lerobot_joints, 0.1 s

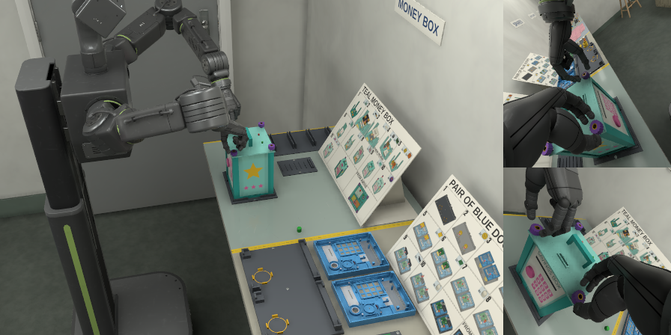R joints 122 37 -126 137 54 -56 92, 414 -72 197, -1 -1 -100, 94 35 -1, 24, tips 12 21 105, 20 58 105, 5 58 105, -8 33 50, -18 33 45. L joints 114 47 -120 124 100 -35 -5, 415 69 197, 0 2 -100, -26 97 2, 24, tips 13 -21 105, 20 -58 106, 5 -58 105, -8 -35 49, -18 -35 44. Torso joints 731. Base. Camera 198 -1426 1092, 16 80 -58, 98 -21 -2
{"right_j1.pos": 121.6, "right_j2.pos": 36.8, "right_j3.pos": -125.7, "right_j4.pos": 137.2, "right_j5.pos": 54.5, "right_j6.pos": -56.3, "right_j7.pos": 92.5, "right_grip.pos": 30, "right_thumb_x.pos": 11.6, "right_thumb_y.pos": 21.0, "right_thumb_z.pos": 104.7, "right_index_x.pos": 19.7, "right_index_y.pos": 58.4, "right_index_z.pos": 105.1, "right_middle_x.pos": 5.3, "right_middle_y.pos": 57.5, "right_middle_z.pos": 105.2, "right_ring_x.pos": -8.0, "right_ring_y.pos": 32.8, "right_ring_z.pos": 50.0, "right_little_x.pos": -17.8, "right_little_y.pos": 32.7, "right_little_z.pos": 45.5, "left_j1.pos": 113.7, "left_j2.pos": 46.5, "left_j3.pos": -119.8, "left_j4.pos": 123.9, "left_j5.pos": 99.5, "left_j6.pos": -35.3, "left_j7.pos": -5.0, "left_grip.pos": 30, "left_thumb_x.pos": 12.6, "left_thumb_y.pos": -21.2, "left_thumb_z.pos": 104.8, "left_index_x.pos": 20.1, "left_index_y.pos": -57.5, "left_index_z.pos": 105.7, "left_middle_x.pos": 5.3, "left_middle_y.pos": -57.7, "left_middle_z.pos": 105.3, "left_ring_x.pos": -8.2, "left_ring_y.pos": -35.0, "left_ring_z.pos": 48.5, "left_little_x.pos": -18.4, "left_little_y.pos": -34.7, "left_little_z.pos": 43.9, "t1.pos": 731.3, "forward.pos": 0.0, "left.pos": 0.0, "turn_left.pos": 0.0}

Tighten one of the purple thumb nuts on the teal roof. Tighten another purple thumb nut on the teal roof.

{"right_j1.pos": 122.2, "right_j2.pos": 43.4, "right_j3.pos": -129.0, "right_j4.pos": 132.9, "right_j5.pos": 64.6, "right_j6.pos": -36.0, "right_j7.pos": 54.5, "right_grip.pos": 35, "right_thumb_x.pos": 12.6, "right_thumb_y.pos": 19.0, "right_thumb_z.pos": 104.2, "right_index_x.pos": 19.8, "right_index_y.pos": 59.0, "right_index_z.pos": 105.1, "right_middle_x.pos": 5.3, "right_middle_y.pos": 59.4, "right_middle_z.pos": 105.2, "right_ring_x.pos": -8.0, "right_ring_y.pos": 33.4, "right_ring_z.pos": 53.4, "right_little_x.pos": -18.1, "right_little_y.pos": 32.8, "right_little_z.pos": 48.0, "left_j1.pos": 112.7, "left_j2.pos": 46.8, "left_j3.pos": -118.2, "left_j4.pos": 132.4, "left_j5.pos": 66.3, "left_j6.pos": -42.8, "left_j7.pos": 47.8, "left_grip.pos": 36, "left_thumb_x.pos": 12.7, "left_thumb_y.pos": -18.3, "left_thumb_z.pos": 104.8, "left_index_x.pos": 19.6, "left_index_y.pos": -60.7, "left_index_z.pos": 105.7, "left_middle_x.pos": 5.3, "left_middle_y.pos": -59.5, "left_middle_z.pos": 105.3, "left_ring_x.pos": -8.2, "left_ring_y.pos": -34.1, "left_ring_z.pos": 52.6, "left_little_x.pos": -18.3, "left_little_y.pos": -32.7, "left_little_z.pos": 48.3, "t1.pos": 732.0, "forward.pos": 0.0, "left.pos": 0.0, "turn_left.pos": 0.0}
